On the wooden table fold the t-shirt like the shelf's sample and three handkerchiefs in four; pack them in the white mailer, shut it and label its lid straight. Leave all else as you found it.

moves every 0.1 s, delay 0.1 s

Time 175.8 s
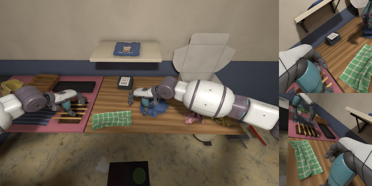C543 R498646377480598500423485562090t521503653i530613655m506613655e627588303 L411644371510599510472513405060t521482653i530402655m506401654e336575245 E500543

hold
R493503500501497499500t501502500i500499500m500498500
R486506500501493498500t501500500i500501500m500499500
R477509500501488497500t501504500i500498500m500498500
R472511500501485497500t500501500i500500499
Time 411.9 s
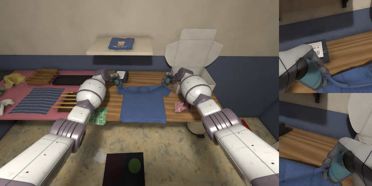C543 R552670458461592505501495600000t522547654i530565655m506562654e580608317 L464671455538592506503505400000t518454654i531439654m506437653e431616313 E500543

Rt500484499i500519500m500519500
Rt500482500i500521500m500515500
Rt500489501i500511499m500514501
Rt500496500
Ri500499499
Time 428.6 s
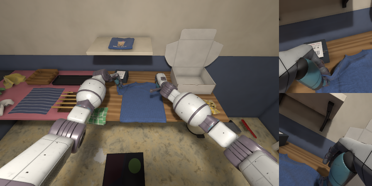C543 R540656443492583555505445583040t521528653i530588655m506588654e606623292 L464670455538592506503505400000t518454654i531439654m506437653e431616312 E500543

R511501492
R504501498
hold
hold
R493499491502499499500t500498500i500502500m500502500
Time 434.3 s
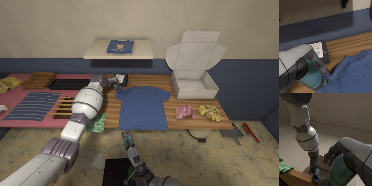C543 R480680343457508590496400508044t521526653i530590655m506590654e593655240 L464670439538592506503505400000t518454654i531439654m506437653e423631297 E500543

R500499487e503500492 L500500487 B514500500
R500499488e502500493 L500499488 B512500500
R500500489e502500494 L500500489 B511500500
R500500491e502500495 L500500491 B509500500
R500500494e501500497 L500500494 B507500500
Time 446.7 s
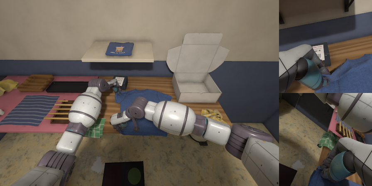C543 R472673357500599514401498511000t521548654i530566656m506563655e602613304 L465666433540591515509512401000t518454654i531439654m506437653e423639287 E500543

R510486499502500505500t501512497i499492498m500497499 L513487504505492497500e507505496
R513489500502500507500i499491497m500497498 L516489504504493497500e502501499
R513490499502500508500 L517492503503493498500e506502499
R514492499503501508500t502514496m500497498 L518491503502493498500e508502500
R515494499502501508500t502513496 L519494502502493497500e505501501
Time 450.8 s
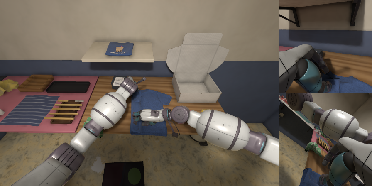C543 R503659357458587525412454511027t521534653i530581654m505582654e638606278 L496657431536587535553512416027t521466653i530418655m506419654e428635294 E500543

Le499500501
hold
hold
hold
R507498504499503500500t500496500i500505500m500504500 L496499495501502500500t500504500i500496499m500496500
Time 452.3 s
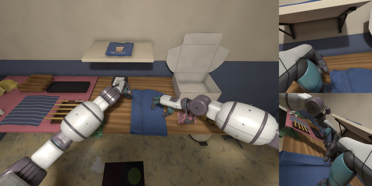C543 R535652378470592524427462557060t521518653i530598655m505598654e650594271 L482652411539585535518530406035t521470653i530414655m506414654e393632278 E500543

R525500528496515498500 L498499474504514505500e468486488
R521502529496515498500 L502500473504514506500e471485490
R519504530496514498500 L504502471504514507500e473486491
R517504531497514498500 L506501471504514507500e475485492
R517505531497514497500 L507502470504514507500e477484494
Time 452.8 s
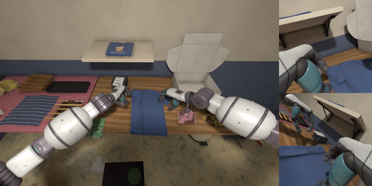C543 R547653393479595523444469577060t521518653i530598655m505598654e646598273 L483652396537587533491539408035t521470653i530414655m506414654e379625272 E500543

R517504531496515497500 L507501471504514507500
R517504531496515498500 L507502470503514507500
R517504531497514498500 L507502470503514507500
R516505530497514498500 L507502471504514507500
R513504525497512498500 L506502476503512506500
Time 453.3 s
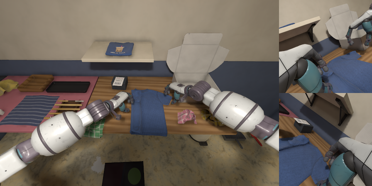C543 R557655409487597521465476591060t521518653i530598654m505598654e638604280 L487653381533589531464542417035t521470653i530414655m506414654e369617269 E500543

R509503518498508498500e490502511 L505501483502508504500
R505501509499504498500 L502501491500504502500
R501501503 L501500497500502500500
hold
hold
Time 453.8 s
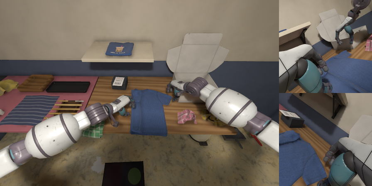C543 R559656414490598519472479594060t521518653i530598655m505598654e635604283 L488654376533590530456543421035t521470653i530414655m506414654e366614269 E500543

hold
hold
R500501502500502500500t500505500i500497500m500497500 L507501498500503502500
R499501505499505500500t500506500i500495500m500495500 L515502496500506504500
R499502509498508500500t500506500 L525502493500510507500
R498502511498510500500t500504500i500495500m500495500 L531503491500513508500
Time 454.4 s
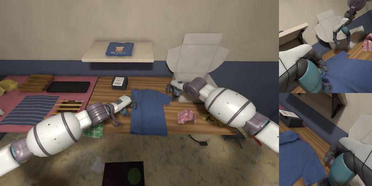C543 R559656415491598519477480595052t521522653i530595655m505595654e633606285 L492654375531591529450541424036t521470653i530414655m506414654e368613274 E500543

R498503512497512500500t500504500i500495500m500495500 L534503491500514509500e512485533
R498503512497512500500i500495500 L534504490500514509500e514485534
R497502512498511500500t500499500i499500500m501500500 L534503490500514509500
R498502511498511500500t500503500i500498500m500499500 L534504489500514509500
R498502511497512499500t500501500i500499500 L534503489500514509500
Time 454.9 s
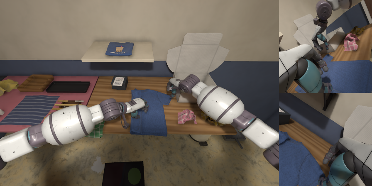C543 R558658421494599515496484599044t521525653i530589655m506590654e624610290 L509656369522595523427532440036t521470653i530414655m506414654e376606291 E500543

R498502512497512499500i500499500m500499500 L534503489500514509500
R498504512497511500500t500507499i500495499m500497499 L534504490500514510500
R498504512497511500500t500501500i500500501m500499500 L534504490500515509500
R498506510497511499500i500501500 L533507490499515509500
R499509509497512498500 L531510490498514508500e531485530
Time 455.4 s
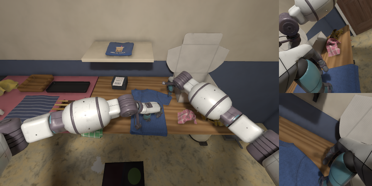C543 R557659427496599510517490598037t521530653i530587655m506588654e614612297 L526659363511597520409518462036t521470653i530414655m506414654e390600307 E500543

R499513508497512499500 L531514489496514508500
R498515508497511499500 L529516490496514507500
R500519507497509498500e481501511 L525519491496513506500
R499521505497508498500e483501509 L520522493497510505500
R500519504498505499500 L512522496498506503500
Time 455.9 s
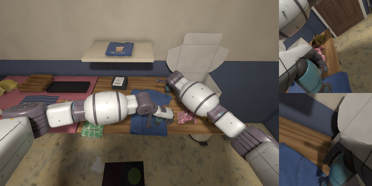C543 R557668431500600505536496593040t521528653i530589654m506588654e604614302 L540668358501599513401503484036t521470653i530414655m506414654e406596318 E500543

R499517501 L505519497
R500509500 L500510500
R499502500 L500503499500500500500
L500500500
hold
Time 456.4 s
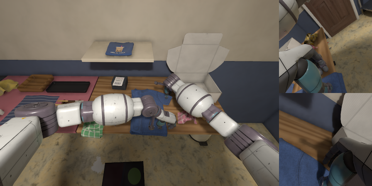C543 R557673431500600503538497592040t521528653i530589654m506588654e602615302 L542674357500599512401501488036t521470653i530414655m506414654e409598318 E500543

hold
hold
R501504502 L499503501
R502508503 L499506501
R502508503
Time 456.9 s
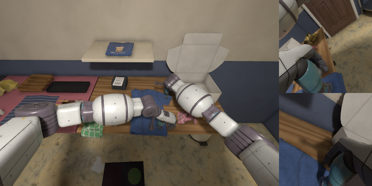C543 R558674432500600503538497592040t521528653i530589654m506588654e601615303 L542675358500599512401501488036t521470653i530414655m506414654e409598318 E500543

hold
L500499500
hold
R500500499
hold
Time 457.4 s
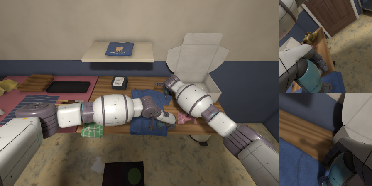C543 R558675433500600503538497592040t521528653i530589654m506588654e601616303 L542676357500599512401501488036t521470653i530414655m506414654e409599318 E500543

R500501500 L500501500
R500502500 L500502500
R500503500 L500503500
R500503500 L500502501
L500503501
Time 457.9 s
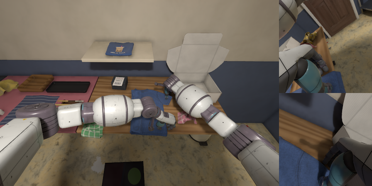C543 R558676433500600503538497592040t521528653i530589654m506588654e601616303 L542676358500599512401501488036t521470653i530414655m506414654e409599318 E500543

R500503500
L500503500
R500503500500501500500 L500503501
Lt500501500
R500503501500500500500
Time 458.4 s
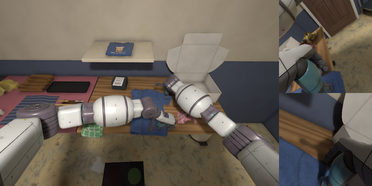C543 R558676433500600503539497592039t521529653i530589654m506588654e600616303 L542677358500599512401501488036t521470653i530414655m506414654e410599318 E500543

Rt501498500 Lt501500501
Rt501498501 Lt501500501
R500503500 Li501499500
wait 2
Rt501500500 Lt501499500
Rt501504500i500497500m500496500 Lt500495500i500504500m500504500
Rt500505500i500496500m500495500 Lt500494500m500505500
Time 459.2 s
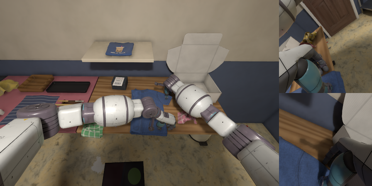C543 R558676433500600503539498592039t521529653i530589654m506588654e600616303 L542677358500599512401501488036t521470654i530414654m506414654e410599318 E500543

Ri500496500m500495500 Li499505500
R501503501t500505500i500496500m500495500 L500502501t501494500i500505500m500505500
Rt501505500i500496500m500495500 Lt501494499i500505500m500505500
Rt501505500i500496500m500495500 Lt501494500i500505500m500505500
Rt500505500i500496500m500495500 L500503500t500494500i500505500m500505500
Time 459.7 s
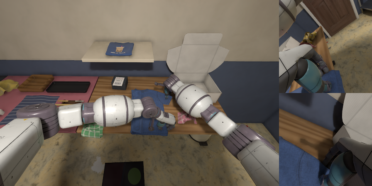C543 R558676433500600503539498592027t521534654i530582654m506580654e600616303 L542677358500599512401501488021t521463653i530421655m506422654e410599318 E500543

Rt500506500i500496500m500495500 Li500506500m500505500
Rt500506500i500496500m500495500 Lt500494500i500506500m500505500
Rt500506499i500496500m500495500 L499503501t501494500i500506500m500505500
Rt500507499i500495500m500495500 Lt501494499i500507499m500505500
Ri500495500m500495500 Lt501494499i500508499m500505500
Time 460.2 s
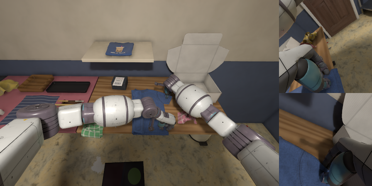C543 R558676433500600503539498592015t521539654i530577654m506573654e600616303 L542677358500599512401502488009t521456654i530426655m506428655e410599318 E500543

Rt500505500i500495500m500495500 Lt500494500i500507500m500505500
Rt500504500i500495500m500495500 Lt500496500i500506500m500505500
Rt500505500i500495500m500495500 Lt500495500i500507499m500505500
Rt500506500i500495500m500495500 Lt500493499i500508498m500506499
Rt500506500i500495500m500494500 Lt501492498m500502499
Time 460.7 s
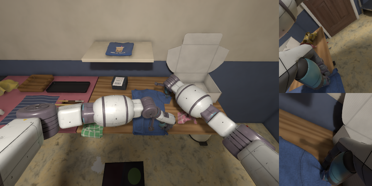C543 R558676433500600503539497592002t521545654i530569655m506565655e600616303 L542677358500599512401502488000t521452654i530433656m506436655e409599318 E500543

R501504501t500507500i500494500 Lt501486496i499511497m500503498
Rt500501499i500494499 Lt502481493i499514495m501505497
R501504500t501507498i500496499
Rt501513496i500493497m501496498
R500503500t502519495i500491496m501495497
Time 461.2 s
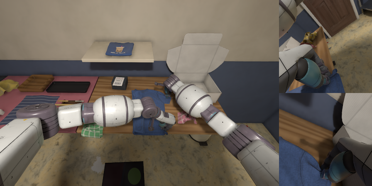C543 R558676433500600503539497592000t521546654i530565655m506561655e600616303 L542677358500599512401502488000t521451654i531434656m506437655e410599318 E500543

Rt502521494i499489496m501494497
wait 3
R501504501
hold
hold
R501503500
hold
hold
R500504501
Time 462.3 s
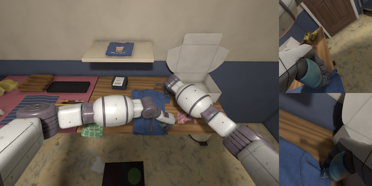C543 R558676433500600503539497592000t521548655i529565655m506561655e600616303 L542677358500599512401502488000t521451654i531434656m506437654e409599318 E500543

hold
R501503500
hold
hold
R501504500
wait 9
R499498500501500501500 L499501500
R497493500503500502500 L499498500501500500500
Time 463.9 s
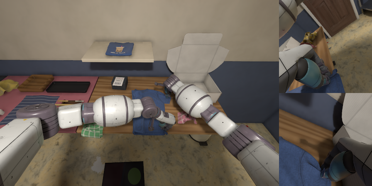C543 R558675432499600503539497592000t521548655i529565655m506561655e601616303 L542677358500599512401502488000t521451654i531434656m506437654e409599318 E500543

R495485500505500504500 L499493500502500500500
R493478499506500505500 L499489499
R491476497507501505500 L498487499502499500500t501484495i498512496m500504498
R490479497507501505500 L497489499t501488497i499509497m500503499
R487481499505501506500 L495491499502500498500t501490497i499508497m500502499
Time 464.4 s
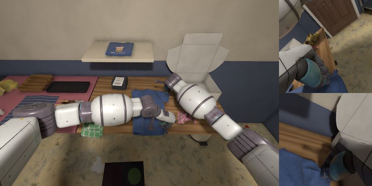C543 R553665432491599515540490591000t521548655i529565655m506561655e605618299 L541672358500599515401502487000t521451654i530435656m506437654e407598317 E500543

R484483500504502507500 L494491500502500496500t501489497
R480486499503503506500e497502499 L492493499502500494500m500502499
R480487498503503506500 L492493499502500494500
R480485499503502506500 L491494500502500494500t501487496i499507498m500502499
R480487498503502506500 L492495499502500494500t501488496
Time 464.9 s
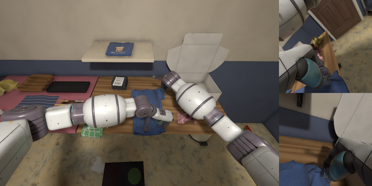C543 R544656432481596521545489589000t521548655i529565655m506561655e603619298 L538667358509598519402512487000t521452655i530436655m506438654e399598313 E500543

R479490499503502506500 L490497499502500494500t501487496
R477494499503502506500 L490497499502500494500
R476498499502502506500 L489499500501499495500t502488497
R475503499501503506500e486507501 L489500500501499495500
R475505500501503506500 L488501499502500495500
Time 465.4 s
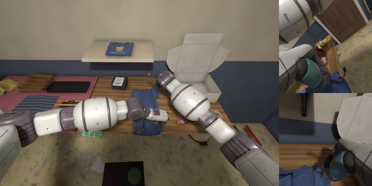C543 R531653432472592526550491586000t521548655i529565655m506561655e597623298 L533666358519596522403522487000t520452655i530436655m506438654e391600308 E500543

R475505500501502506500 L488502499502500495500
R474504499501502506500 L488503500502500495500
R476504499502502505500 L488503500501500494500
R477508499501502504500 L488505499501500494500
R479512499500502504500e485506500 L489507499501500495500
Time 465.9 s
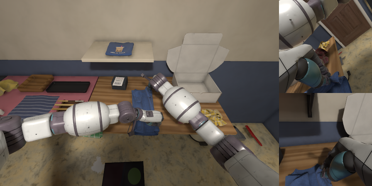C543 R518656432464589529554494584000t521548655i529566655m506561655e588627298 L527666357528593525406532488000t520452655i530436655m506438654e383600302 E500543

R479515500500502503500e485505500 L489508500500500495500
R482518500500502502500 L490508500500500495500
R481520499500501503500 L490509499500500495500
R483520499499501502500 L491510499500500495500e493487504
R482518500500502502500 L492510499500500495500e496474513
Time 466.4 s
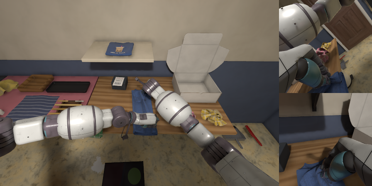C543 R508665431460587529556498583000t521548655i529566655m506561655e580630297 L522671357536590525409540488000t520452655i530436655m506438654e379596301 E500543

R483517501500502502500 L492509500500500495500e500465520
R486515500500501502500 L492508500499500496500e503464521
R490512500 L494506500499500497500t502486496i500508497m500502499e506468520
R495506500 L497503500t501488496i500507497e505480513
R498502500
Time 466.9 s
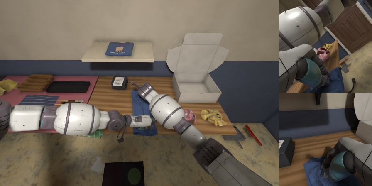C543 R501671432459586530557499582000t521548655i529566655m506561655e574632297 L518674357542587525412546487000t521452655i530437655m506438654e380582309 E500543

hold
hold
hold
hold
hold
hold
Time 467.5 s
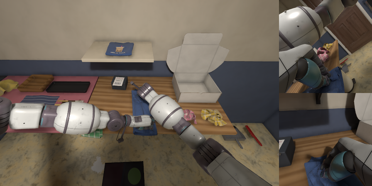C543 R501671432459586530557499582000t521548655i529566655m506561655e574632297 L518674357542587525412546487000t521453655i530437655m506438654e380581310 E500543

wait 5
Rt502517494i500490496m500495497 Lt501488497i500505499m500500499
Rt501507496i500498498m500504498 L500499500t501496498i500497500m500494500
Rt500493499i501513501m500512499 Lt501507499i500486501m500485501
Rt500486499i500516501m500518500 L500498500t501514499i499484500m500485500
R500499499t500484500i500516500m500517501 L499498500t501515500i500484499m500486501
R501498499t500490500i500507499 L499497500t500509500i500492499
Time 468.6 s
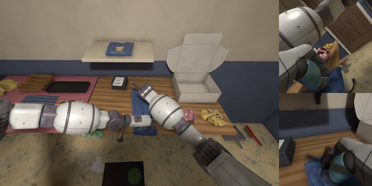C543 R501671431459586530557499582015t521541653i530578656m506575654e574632297 L518674357542587525412546487016t521460653i530423656m506424654e379581309 E500543

R502497499499500500500m500504500 L498495500t500503500
R503495498 L498492500m500499500
R505490497i500499500 L497488500
R506487495t500501500 L496484499
R508483494 L495481499
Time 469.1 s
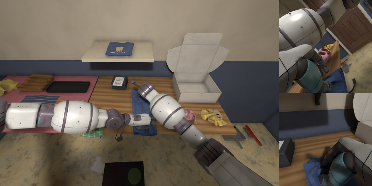C543 R503668430459586529557500582027t521534653i530581655m506582655e576632297 L517669357542587525412546487027t522466653i530418655m506419655e377579308 E500543

R510481493 L494480500
R510480493e515497499 L494480500
R509482494e514496499 L494482500
R506488497 L497489499
L499495500
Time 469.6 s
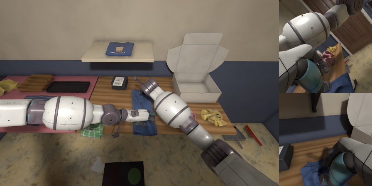C543 R508658427459586530558499582026t521535653i530581655m506582655e582631296 L514660357542587525412546487027t522466653i530418655m506419655e372574306 E500543

hold
hold
hold
hold
L501500499
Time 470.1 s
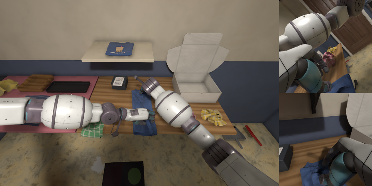C543 R508658427459586529557500582026t521535653i530581655m506582655e582631296 L514659357542587525412546487027t522466653i530418655m506419655e372573307 E500543

hold
hold
hold
hold
R505499494502498499500t500497500i500504500m500503500 L499499499500498500500t500503500i500497500m500497500
R510498488503494498500t500493500i500507500m500507500 L493498500498496500500t500506500i500494500m500493500e485545467
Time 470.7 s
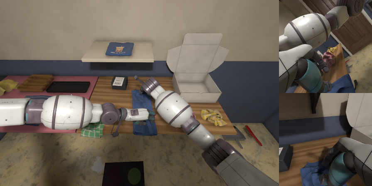C543 R508658427459586529557500582026t521535653i530581655m506582655e583631295 L514659357542587525412546487027t522466653i530418655m506419655e371578304 E500543

R517497481504490496500t500490500i500510500m500510500 L483499500497492500500t500510500i500491500m500490500e482549458
R521492478506488495500t500490500i500509500m500509500 L480494503497489499500t500509500i500491500m500491500
R523494475506487495500 L480496503496488499500m500494500
R523497473506486495500 L481497502495488499500t500503500
R524495474506486494500e547489479 L481496503496488500500
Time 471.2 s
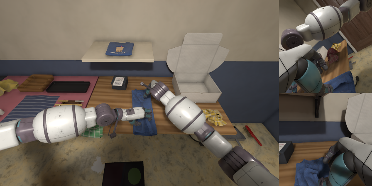C543 R517655416460587530540487591049t521523653i530593655m506593655e603631285 L506657358538589525416545470049t521476653i530407655m506407655e364597285 E500543

R523496474506486494500 L482496502496488500500
R522495474506486495500 L482497502496488500500
R520497472505485495500 L482498501496489499500
R519498471505485495500 L483498501497489499500
R516498470505486495500 L484498501497489498500
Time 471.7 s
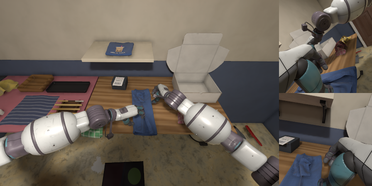C543 R529653402463588530514473595050t521523653i530593655m506593655e625623274 L496655359534591525424542450050t521477653i530407655m506407655e361606272 E500543

R513501467505486494500e537478479 L484499501497490497500
R511502466505486494500 L484499501498490497500
R511502466505486495500 L485500501499490498500
R510503465505485495500 L485501500498490498500
R510502465505485495500 L485500501498490497500
